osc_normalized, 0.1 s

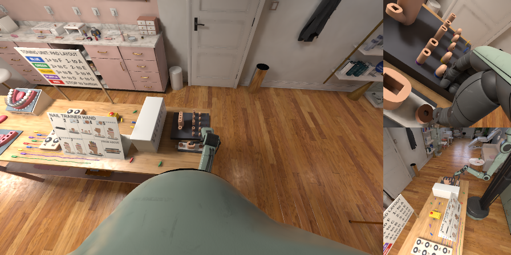R 557 -141 897, 2 0 -100, 99 -16 2, 40, tips 21 27 149, 31 86 150, 7 87 150, -14 48 79. Base. Head -6 55. Camera 103 -6 1722, 57 -6 -82, -10 -99 0

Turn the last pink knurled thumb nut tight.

[-0.005, 0.010, -0.002, 0.000, 0.000, 0.000, 0.26, 0.000, 0.000, 0.000, 0.000, 0.000, 0.000, 0.000, 0.000, 0.000, 0.000, 0.000, 0.000, 0.000, 0.000, 0.000, 0.000, 0.000]
